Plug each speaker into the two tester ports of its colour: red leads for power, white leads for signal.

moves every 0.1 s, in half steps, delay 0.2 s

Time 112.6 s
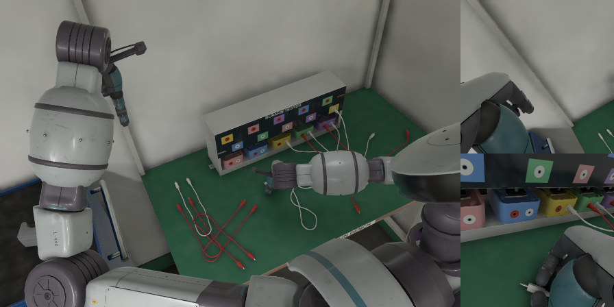C547 R511795485471596507536504593001t524543633i527573635m509555593e631729440 L414644435500600499544499410083t522514652i522374654m508445593e408664329

Rt500501499i500498499
Rt501507496i501493496m500500497
Rt502514492i502488492m500499496
R498498500t502515492i503487492
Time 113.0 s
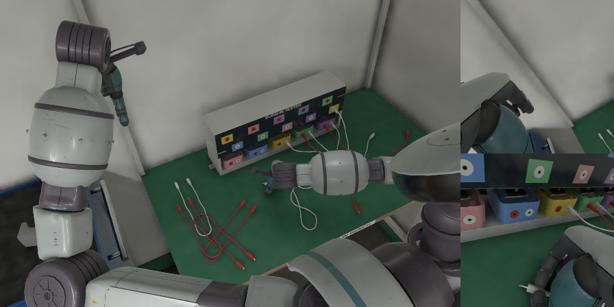C547 R511795485471596507536504593000t524544633i527569635m509555592e631729441 L414644435500600499544499410083t522514652i522374654m508445593e408664329

R500494500t502514493m500500496
R502486500t501510496i501490495m500500496
R506478503500502500500t500506497i497494497m500500496
R513466510498504502500t501506497m500500496
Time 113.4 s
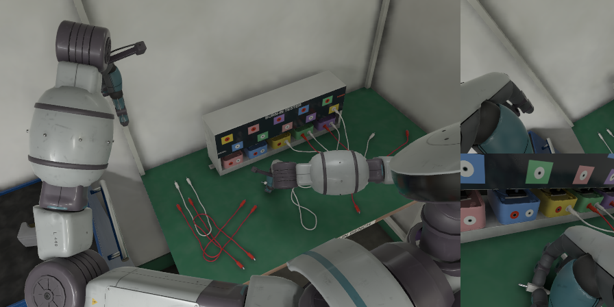C547 R511794485471596507536504593000t525546632i532568634m509554587e631729441 L414644435500600499544499410083t522514652i522374654m508445593e408664329

R524456519496508501500m500500496
R538446532492514503500m500500496e526476516
R549440539489520505500e532472517
R562438549489526505500t502507497i502492496m500501498e537472513
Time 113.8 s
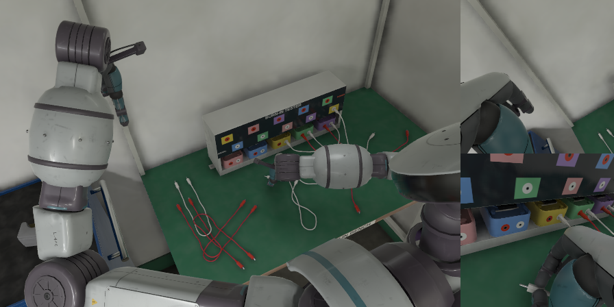C547 R514786488470595506540506592000t524545632i527569635m509554582e633727442 L414644435500600499544499410083t522514652i522374654m508445593e408664329

R569438554487530506500i501493496m500501498e539474512
R575442557487532508500t501508497i501492496m500501499e541474510
R578448560487532508500t502510496i502490495e542476506
R580452564486534510500i502491495m500501499e540478504
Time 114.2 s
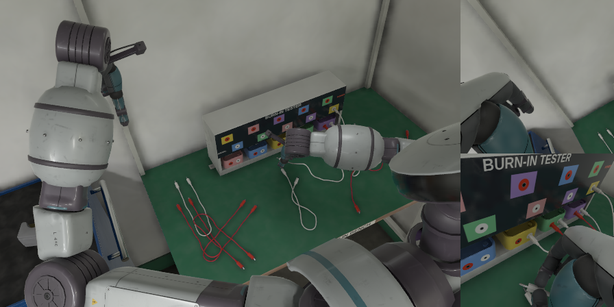C547 R527773498467594504556516581000t525545633i527569635m509555579e641721445 L414644435500600499544499410083t522514652i522374654m508445593e408664329

R580458564486534510500t501507497i501492496e538480501
R582468562488534510500t501506497i501493496e538484499
R580474564490534513500e537486497
R577488559490532513500e533490495
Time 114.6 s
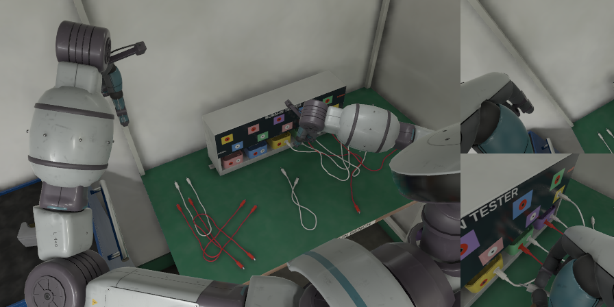C547 R544764511461592504572528563000t524545633i527569635m509556578e650717445 L414644435500600499544499410083t522514652i522374654m508445593e408664329

R569498552492528511500t501507497i501492496m500500501e529492494
R555508542495522507500t501509496i501491495
R540512532497516506500t501506497i501493496
R526514520497510504500
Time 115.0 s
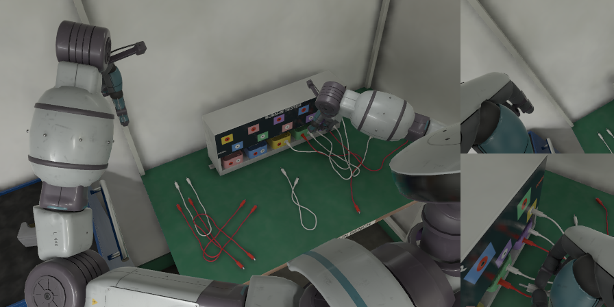C547 R559761523454588508581539544000t524545633i527569635m509556578e657715444 L414644435500600499544499410083t522514652i522374654m508445593e408664329

R514514512500506502500
hold
hold
hold
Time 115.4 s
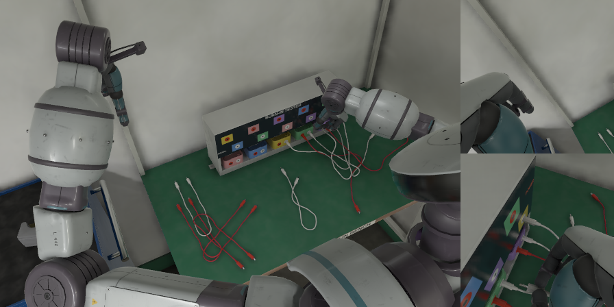C547 R564764527452587510583541538000t524545633i527569635m509556579e659715443 L414644435500600499544499410083t522514652i522374654m508445593e408664329

R500500500
R500500502
R494500511502504500500
R487500520504508503500
R482502528504508503500
